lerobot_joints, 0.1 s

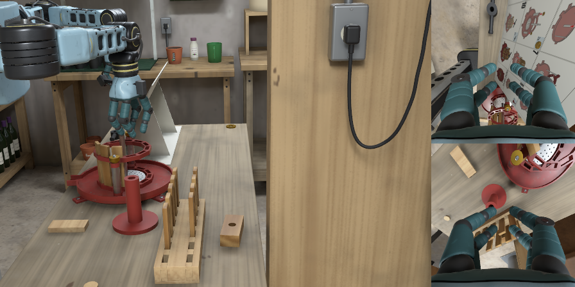R joints 97 61 -97 126 92 -85 18, 388 -195 237, 2 3 -100, 68 73 3, 20, tips 18 -18 131, 19 18 131, -19 18 131, -19 -18 131. L joints 118 88 -119 128 90 -88 -141, 362 339 231, 0 0 -100, 100 -1 0, 21, tips 18 19 131, 19 -18 131, -19 -19 131, -19 19 131. Torso joints 748. Base. Camera 387 -1365 596, 16 93 -33, 98 -18 -3
{"right_j1.pos": 97.2, "right_j2.pos": 61.3, "right_j3.pos": -97.3, "right_j4.pos": 126.1, "right_j5.pos": 91.8, "right_j6.pos": -85.3, "right_j7.pos": 17.7, "right_grip.pos": 18, "right_thumb_x.pos": 18.1, "right_thumb_y.pos": -18.2, "right_thumb_z.pos": 131.2, "right_index_x.pos": 18.6, "right_index_y.pos": 17.7, "right_index_z.pos": 130.9, "right_middle_x.pos": -18.6, "right_middle_y.pos": 18.2, "right_middle_z.pos": 131.1, "right_ring_x.pos": -18.6, "right_ring_y.pos": -18.2, "right_ring_z.pos": 131.0, "left_j1.pos": 118.0, "left_j2.pos": 88.1, "left_j3.pos": -119.1, "left_j4.pos": 127.8, "left_j5.pos": 90.0, "left_j6.pos": -88.4, "left_j7.pos": -141.3, "left_grip.pos": 19, "left_thumb_x.pos": 18.4, "left_thumb_y.pos": 19.1, "left_thumb_z.pos": 131.2, "left_index_x.pos": 18.6, "left_index_y.pos": -18.5, "left_index_z.pos": 130.7, "left_middle_x.pos": -18.6, "left_middle_y.pos": -19.0, "left_middle_z.pos": 130.9, "left_ring_x.pos": -18.6, "left_ring_y.pos": 18.8, "left_ring_z.pos": 130.9, "t1.pos": 747.7, "forward.pos": 0.0, "left.pos": 0.0, "turn_left.pos": 0.0}

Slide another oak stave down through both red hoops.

{"right_j1.pos": 96.8, "right_j2.pos": 70.2, "right_j3.pos": -97.3, "right_j4.pos": 123.0, "right_j5.pos": 91.1, "right_j6.pos": -87.0, "right_j7.pos": 21.9, "right_grip.pos": 18, "right_thumb_x.pos": 18.1, "right_thumb_y.pos": -18.2, "right_thumb_z.pos": 131.2, "right_index_x.pos": 18.6, "right_index_y.pos": 17.8, "right_index_z.pos": 130.9, "right_middle_x.pos": -18.6, "right_middle_y.pos": 17.6, "right_middle_z.pos": 130.9, "right_ring_x.pos": -18.6, "right_ring_y.pos": -17.6, "right_ring_z.pos": 130.8, "left_j1.pos": 118.0, "left_j2.pos": 88.0, "left_j3.pos": -119.1, "left_j4.pos": 127.8, "left_j5.pos": 89.9, "left_j6.pos": -88.5, "left_j7.pos": -141.3, "left_grip.pos": 20, "left_thumb_x.pos": 18.4, "left_thumb_y.pos": 19.2, "left_thumb_z.pos": 131.2, "left_index_x.pos": 18.6, "left_index_y.pos": -18.8, "left_index_z.pos": 130.8, "left_middle_x.pos": -18.6, "left_middle_y.pos": -19.3, "left_middle_z.pos": 130.9, "left_ring_x.pos": -18.6, "left_ring_y.pos": 19.6, "left_ring_z.pos": 131.0, "t1.pos": 747.7, "forward.pos": 0.1, "left.pos": 0.1, "turn_left.pos": 0.0}
